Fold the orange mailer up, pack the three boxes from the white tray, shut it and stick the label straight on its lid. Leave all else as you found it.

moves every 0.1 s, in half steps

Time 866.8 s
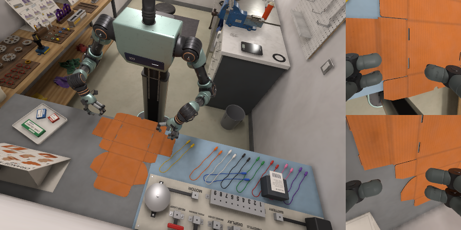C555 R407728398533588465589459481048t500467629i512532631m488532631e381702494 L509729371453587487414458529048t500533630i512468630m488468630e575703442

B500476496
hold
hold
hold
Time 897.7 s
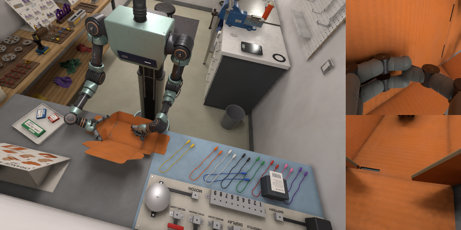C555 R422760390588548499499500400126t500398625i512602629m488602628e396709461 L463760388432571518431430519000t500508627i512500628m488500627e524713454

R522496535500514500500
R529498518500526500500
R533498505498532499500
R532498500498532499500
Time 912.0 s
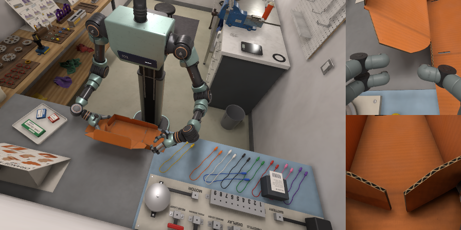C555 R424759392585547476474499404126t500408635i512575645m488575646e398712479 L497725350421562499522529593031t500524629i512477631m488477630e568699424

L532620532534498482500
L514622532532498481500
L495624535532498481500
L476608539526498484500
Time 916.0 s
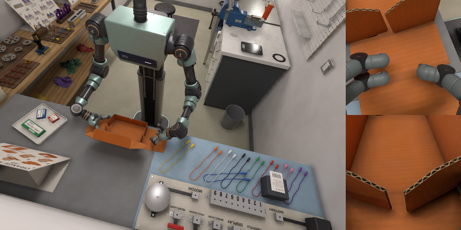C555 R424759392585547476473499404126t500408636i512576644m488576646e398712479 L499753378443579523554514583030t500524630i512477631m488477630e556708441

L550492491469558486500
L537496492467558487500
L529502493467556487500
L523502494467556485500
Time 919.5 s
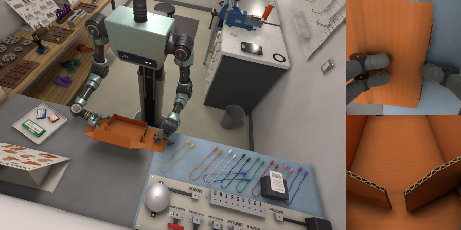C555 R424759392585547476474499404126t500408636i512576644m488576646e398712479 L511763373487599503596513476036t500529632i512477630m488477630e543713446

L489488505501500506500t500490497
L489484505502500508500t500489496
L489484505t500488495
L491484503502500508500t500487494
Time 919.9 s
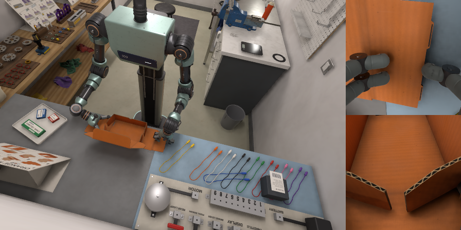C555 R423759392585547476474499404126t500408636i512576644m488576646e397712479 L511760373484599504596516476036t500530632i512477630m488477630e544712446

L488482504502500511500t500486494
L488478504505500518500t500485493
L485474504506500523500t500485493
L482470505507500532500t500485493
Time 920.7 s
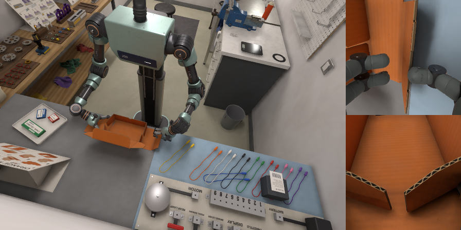C555 R423759392585547476474499404126t500408636i512576644m488576646e397712479 L505749375452587512584549479019t500513623i512477630m488477630e562706441

L475478507507500529500t500502504
L474482509506500523500t500505505
L474486509505500518500t500501505i500504500m500504500
L480500508501500506500t500501505i500505500
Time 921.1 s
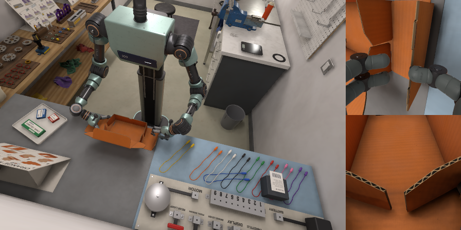C555 R423759392585547476474499404126t500408636i512576644m488576646e397712479 L500745376440579515576562481018t500514626i512478630m488478630e565705441

L485512507499500494500m500504500
L495516504499500487500t500502504i500505500m500504500
L502512501497500486500t500506503i500505501m500504501
L507508500496500488500i500505500m500504500
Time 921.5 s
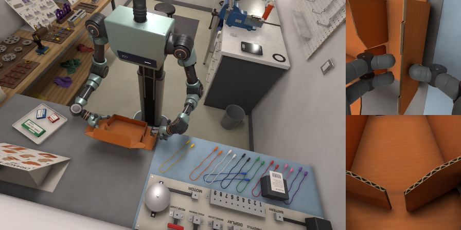C555 R424759392585547476474499404126t500408636i512576644m488576646e397712479 L499748376447584513581555480016t500516629i512484631m488483631e560707442

L507508500496500488500i500505500m500505500
L507506500496500488500i500505500m500505500
L507504500496500488500i500505500m500505500
L504504501498500492500i500505500m500505500
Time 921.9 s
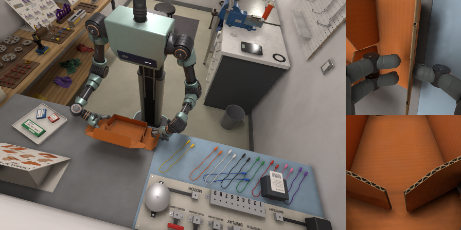C555 R424759392585547476474499404126t500408636i512576644m488576646e398712479 L501750376454588511585548479013t500519630i512489631m488488631e557708443

Li500505500m500505500
Li500505500m500505500
Li500505500m500505500
Lt500497499i500500499m500500499
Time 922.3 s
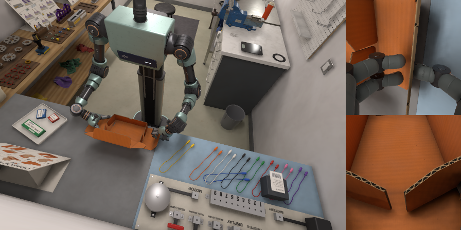C555 R424759392585547476474499404126t500408636i512576644m488576646e398712479 L501750376454588511586547479008t500519630i512495631m488494631e556709443

Lt500495498i500501499m500501499
L496496502498500499500t500492496i500503497m500502497
L479488510495500494500t500489494i500507496m500506496
L461476514489500488500t500488494i500508495m500508495
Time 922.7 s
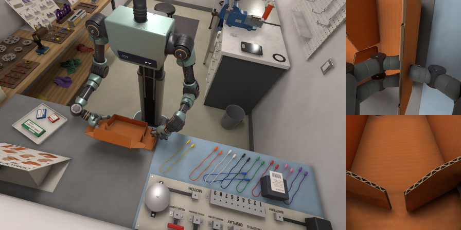C555 R424759392585547476474499404126t500408636i512576644m488576646e398712479 L500749376456589510587545478001t500514627i512496629m488495628e553710443

L461462514487500491500i500508495
L468454512486500500500t500488494i500511493m500509495
L469452510485500507500m500510494
L463456511487500508500t500488495
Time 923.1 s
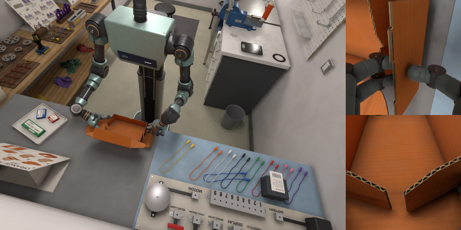C555 R424759392585547477474499403126t500408636i512576644m488576646e398712479 L492740378458591500588541474002t500513627i512495630m488494630e544712448

L452462513490500510500m500511493
L445468516495502511500
L443476516498502513500
L448486515503502514500t500492497i500510494m500509494
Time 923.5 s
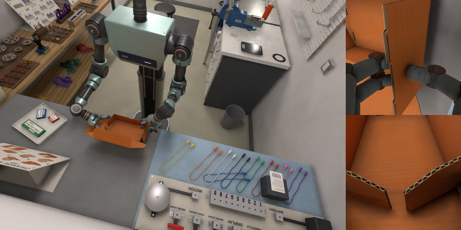C555 R424759392585547477474499403126t500408636i512576644m488576646e398712479 L483734380453588497585545472002t500513627i512494631m488494631e531714452

L480500508505502511500t500497499i500504498m500503498
L514514500505502506500t500501500i500499500m500499500
L542522492509502508500t500503501i500498500m500498500
L554522491514502515500t500504501i500498499m500498499
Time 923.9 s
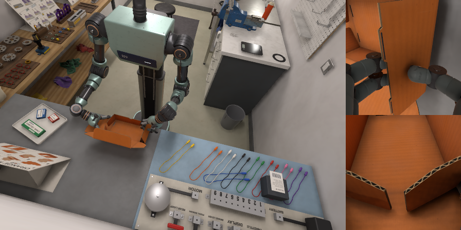C555 R424759392585547477474499403126t500408636i512576644m488576646e398712479 L483735380448585501582550473005t500514625i512491632m488491632e537713450

L564516488520502524500t500505502i500497499m500497499
L570510487523502530500t500513504i500486499m500486499
L580504482520502531500i500487500m500487500
L587500480517500529500t500501502i500497500m500497500
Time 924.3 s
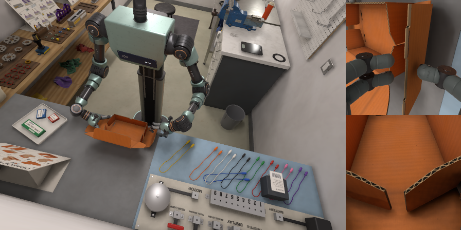C555 R424759392585547476474499403126t500408636i512576644m488576646e398712479 L499737377432572515569570481028t500526629i512480631m488480631e568703441

L588510478511500520500t500493500
L580532482t500491500
L554560489501500503500t500494500
L517576500501500503500
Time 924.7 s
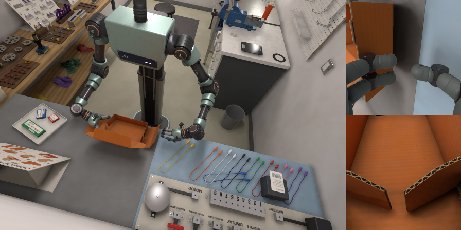C555 R424759392585547476474499404126t500409636i512576644m488576646e398712479 L513746373427566518564575484015t500517630i512485631m488484631e580694438

L470568508503500507500
L433550520502500511500t500503500i500496500m500497500
L409524522501500513500t500508500i500492500m500492500
L405506525504500512500
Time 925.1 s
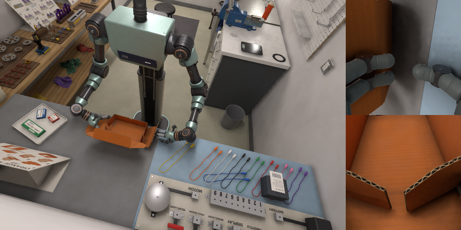C555 R424759392585547476474499404126t500409636i512576644m488576646e398712479 L499755377422560519558580485023t500521630i512481631m488481631e566704441

L412490522502500508500
L423480520m500497500
L438468516m500498499
L447462514501500496500
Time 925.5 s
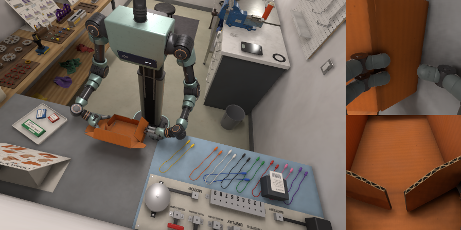C555 R424759392585547476474499404126t500408636i512576644m488576646e398712479 L485750380421558519556582486030t500524630i512478630m488477630e555709445

L455464513500500493500
L457472509498500492500
L462490510495500479500i500494504m500494504
Rt500534514i500484505m500476507 L467506509491500464500i500491506m500491506
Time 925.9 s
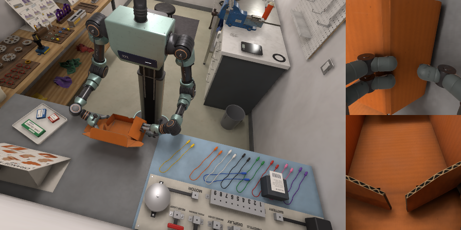C555 R422759392585548477474499403126t500408635i512576644m488576645e396712479 L479746382427567518565575484022t500524630i512486625m488485624e547711446

L475510507493498468500i500488508m500489508
Li500485509m500486509
L493510503500500493500i500487507m500490506
Lm500501500
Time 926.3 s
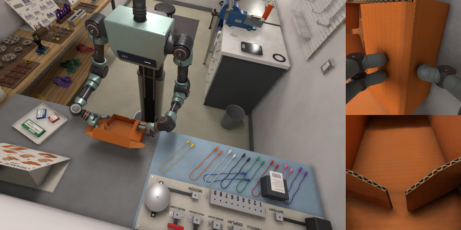C555 R423759392585547477474499403126t500410637i512577644m488577645e397712479 L477747382435574516572567483035t500524629i512473632m488472633e539713448

Li500497502m500504498
Lt500497499i500502498m500495503
Rt500522510i500488505m500482506 Lt500496499i500505496m500495503
Rt500506503i500497501m500495502 Li500505496
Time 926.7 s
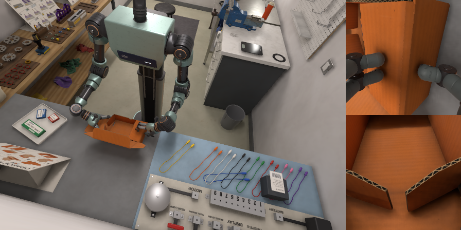C555 R423759392585547477474499403126t500410637i512578643m488577645e397712479 L477748382435574516572567483038t500525629i512471632m488468635e538713448

Rt500499499i500501499m500501499 Lm500499501
Rt500498499i500502499m500502499
Rt500497498i500503498m500503498
Rt500497497i500504497m500504497
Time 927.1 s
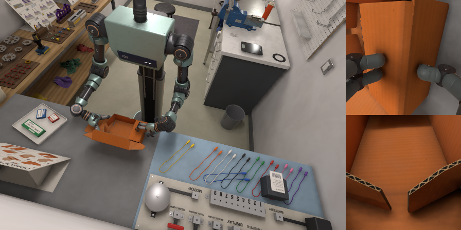C555 R424759392585547477474500403126t500406634i512582641m488580643e398712479 L477748382435574516572567483037t500524629i512472631m488467636e538713448

Ri500508494m500512491
Rt500501499i500509494m500512490
Rt500503501i500508495m500511492
Rt500504502i500504498m500499501
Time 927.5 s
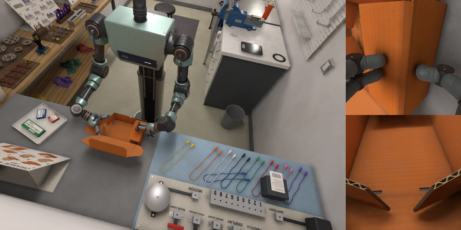C555 R424760392585547477474500403126t500405632i512591635m488591635e398712479 L477748382435574516572567483036t500523629i512472630m488467636e538713448

Rt500509506i500494504m500489507 L501504503498500496500i500502500
Rt500516509i500485508m500481510 L498512503494500484500
Rt500522511i500479510m500479509 L496522502493500471500
Rt500520510 L496528502495500472500
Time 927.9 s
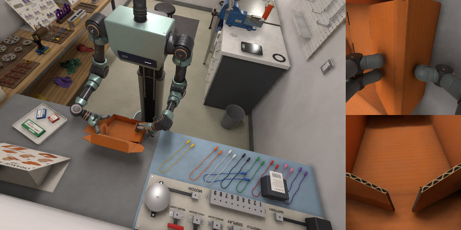C555 R424759392585547477474500403126t500413636i512584639m488581641e398712479 L477750382445582513580557481035t500522628i512472630m488467636e532714450

Rt500515508i500488506 L498530503496500481500
Rt500512506i500494503 L499530502496500488500
Rt500509505i500498501m500489504 L499528502497500491500
Rt500506504i500501500m500494503 L499524502496500485500
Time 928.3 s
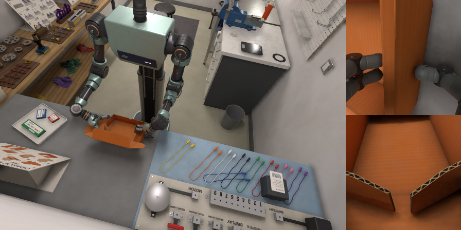C555 R424759392585547477474500403126t500412636i512582640m488580642e398712479 L476755382451587512584550480035t500522628i512472630m488467636e525714451

Rt500504502i500502499m500495502 L501520503496500478500
Rt500503502i500503499m500496502 L503514502497500483500t500498500i500503500
Rt500501500i500503498m500497501 L504510501i500504500m500501500
Rt500499500i500503499 L507508500t500497499m500502500
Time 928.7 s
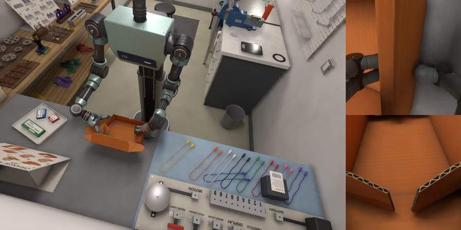C555 R424759392585547477474500403126t500410635i512586638m488581641e398712479 L477759382460591510589541479033t500521628i512473630m488468636e519713453

Rt500500501i500501500m500497502 L507506500t500497499i500504500
Rt500502502i500497502 L507504500i500505498m500502499
Rt500504502m500496502 L506502502499500502500m500502499
Rt500503502m500496503 L504498501502500511500t500498499
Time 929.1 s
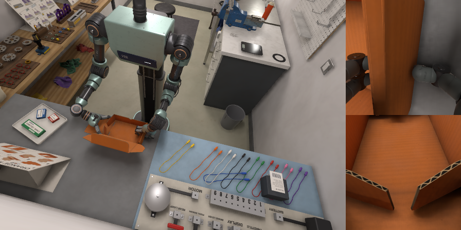C555 R424759392585547477474500403126t500410636i512586639m488581642e398712479 L478759382460591510589541479029t500519627i512475630m488470635e520713453

Rt500502501m500497502 L504496501506502523500i500504499m500502500
Rt500501501i500499501m500498501 L506494499507502532500t500497499i500505498m500503499
Rm500499501 L503492499506500533500t500497499i500506498
Rm500500499 L502492501508500535500t500496499m500503498
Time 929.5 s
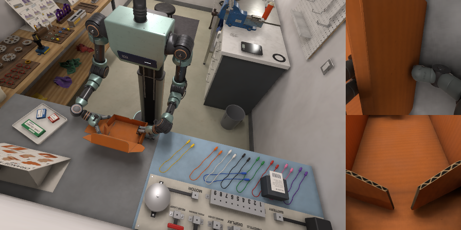C555 R424759392585547477474500404126t500409636i512586639m488582642e398712479 L478758382442580514578560481027t500518626i512476630m488473634e532714450

Rt500501500i500499500 L502492501507500532500t500496499i500507497
Ri500499500 L502492501505500521500t500495499m500502498
Ri500500499 L500496500500500507500t500493499i500512495m500505494
Rt500501501m500501500 L499500502497500493500t500493499
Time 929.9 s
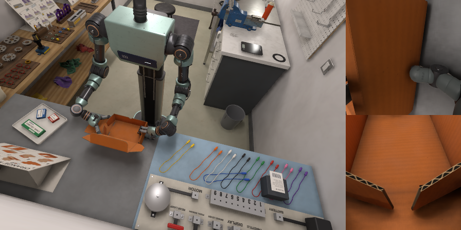C555 R424759392585547477474500404126t500409635i512587638m488582641e398712479 L478758382434573516571568483023t500515625i512476631m488475631e539713448

Ri500499501m500499501 L498502503495500482500t500493499i500513494
Rt500504503i500496503m500496502 L498502503494500477500t500493499
L499500502495500479500t500492497i500512494m500504498
Rt500503501m500498501 L499500502496500488500t500491497i500512495
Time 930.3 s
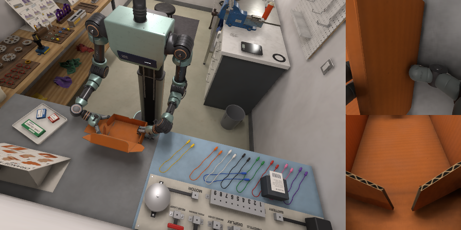C555 R424759392585547477474500403126t500409635i512586639m488582642e398712479 L478758382445583513580557481020t500515627i512479630m488477629e533714450

Rt500502501i500497501m500499501 Lt500490495i500512495m500504499
Ri500498501m500500501 L502498501t500489495i500513495
Rt500501501i500499500 Lt500489494
Lt500489494m500503500
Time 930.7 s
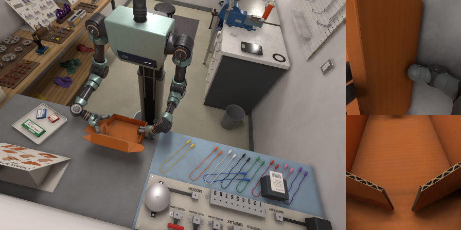C555 R424759392585547477474500404126t500409635i512586638m488583642e398712479 L478759382446583513581556481018t500514628i512480630m488478629e531714451

Ri500500501m500499500 L499498502t500489494i500513494m500504500
Ri500500501m500500499 Lt500489494
hold
Ri500499500 Lt500488493i500514493
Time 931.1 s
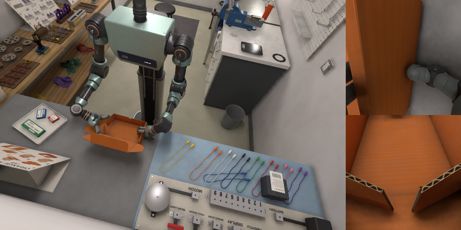C555 R424759392585547477474500403126t500409635i512588638m488583641e398712479 L478759382446583513581555481016t500513628i512480630m488479630e531714451

hold
hold
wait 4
Rt500501501
hold
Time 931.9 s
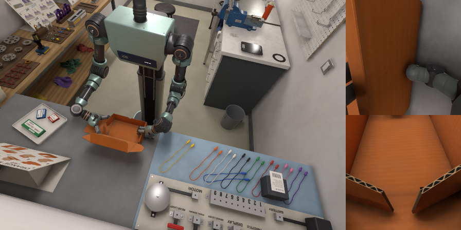C555 R424759392585547477474500403126t500408635i512588638m488583641e398712479 L478759382446583513581555481015t500512627i512480630m488479630e531714451

Lt500489493i500515493m500503501
hold
hold
hold
Lt500488492i500516492
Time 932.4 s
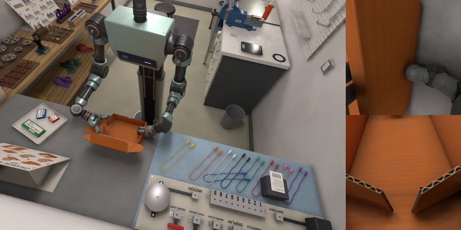C555 R424759392585547477474500403126t500408634i512588638m488583641e398712479 L478759382446583513581555481014t500512627i512481630m488479631e531714451

hold
R501498498t500506504i500495503m500496503 L497500498489500498500
R501498496t500514507i500488506m500489505 L492502490472500495500
R500498493t500522510i500481508m500482507 L489504488457502499500
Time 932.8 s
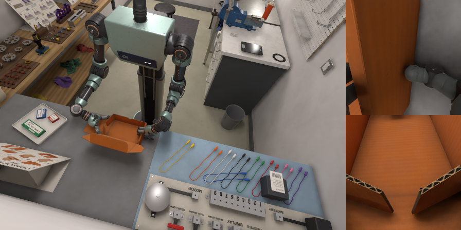C555 R424759392585547477474500403126t500409635i512587638m488583641e398712478 L478759380448585506582552477013t500510626i512482630m488480631e529714453

R500500493t500522510i500480508m500481507 L490504490447502507500
R503500492m500481507 L492504490445500513500
R506498492t500520509i500480508m500481507 L494504488447500514500t500491496
R507498493 L494506488448500513500
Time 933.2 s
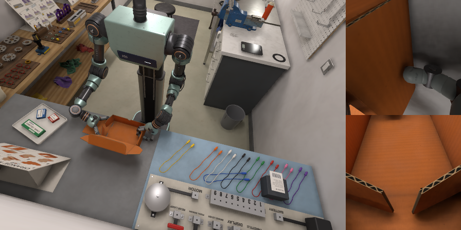C555 R423759390585547476473500404126t500411636i512585639m488582642e397712477 L476759377443578476579545458009t500509623i512483629m488481631e530711467

Rt500518509m500482507 L493508493448500513500t500493498i500512494m500505495
Rt500508505i500491505m500492504 L494516498460500509500t500496499i500506498m500502498
Rt500499499i500504498m500501499 L496526502477502506500t500499500i500500501m500499501
R508502496t500498498i500505497m500502498 L498532503t500500499i500498501m500497502
